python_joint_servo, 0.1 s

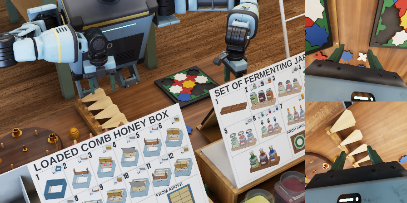R joints 142 37 -98 132 -74 83 100, 354 -124 130, 0 0 -100, 14 99 -1, 64. L joints 124 67 -92 110 93 -89 -48, 476 351 77, 0 -4 -100, -100 2 0, 69. Torso joints 360. Base. Camera 1719 -412 1132, -74 26 -62, 37 93 -6
right.servo_j([2.476, 0.649, -1.716, 2.298, -1.287, 1.444, 1.744])
right.gripper.move(0.064)
left.servo_j([2.164, 1.166, -1.604, 1.915, 1.631, -1.558, -0.843])
left.gripper.move(0.069)
torso.move(0.360)
base.move(0.000, 0.000, 0.000)

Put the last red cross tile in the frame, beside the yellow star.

right.servo_j([2.481, 0.649, -1.713, 2.297, -1.282, 1.447, 1.743])
left.servo_j([2.165, 1.243, -1.614, 1.821, 1.633, -1.553, -0.988])
torso.move(0.358)
